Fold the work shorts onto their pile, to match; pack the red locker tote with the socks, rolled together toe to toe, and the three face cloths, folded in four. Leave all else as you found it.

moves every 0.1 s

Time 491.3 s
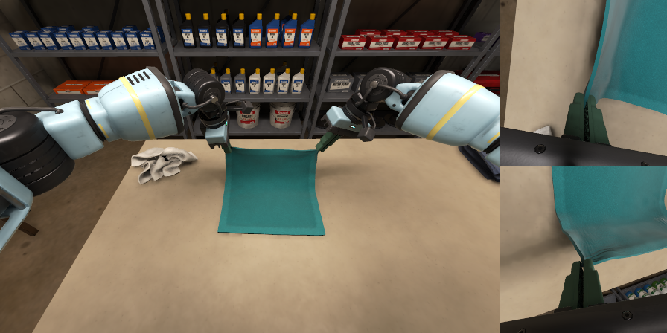C546 R554596360463592510408465481003e609547286 L483600364514597521500522402003e417546300 E500546

R499495478503500501500 L499493480507500500500
R500497477503500500500 L499496479507500500500
R500499477503500500500 L499498479507500500500
R499501477503500500500 L499500478507500500500
R499502476503500500500 L500501478507500500500
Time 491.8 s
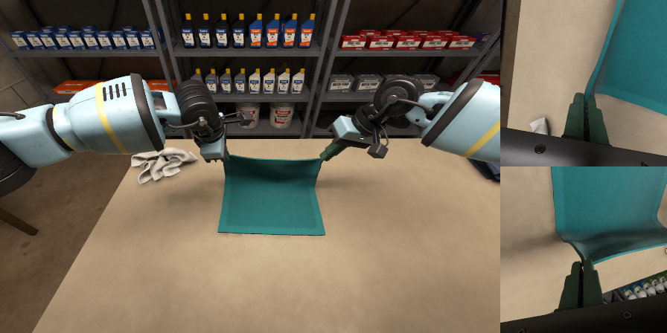C546 R553594347463591517408466479003e620546277 L482598352514593535500535406003e406544297 E500546

R500502476503500501500 L500502479507500500500
R500503476503500501500 L499502479506500500500e489497495
R500504477503500500500 L499502480506500500500
R500505477503500500500 L499503480506500500500
R500507478502500500500 L499506480505500501500
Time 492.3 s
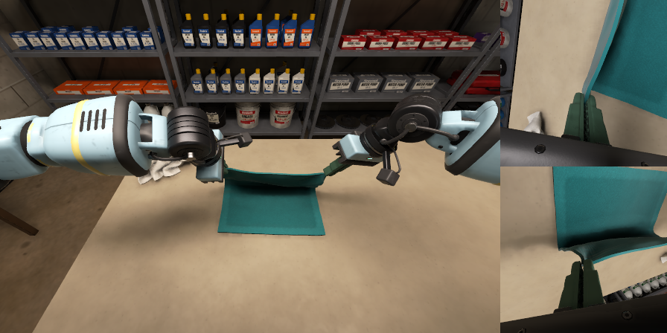C546 R553596335463590523408468477003e628547268 L482599341515588546500546411003e400544294 E500546

R499509478502499500500 L500508480505500501500
R499511478502499500500 L500510480505500500500
R500512479502500500500 L499512481505500500500
R500513480502500500500 L499513482505500500500
R500514480502500500500e509500487 L499513483505500500500
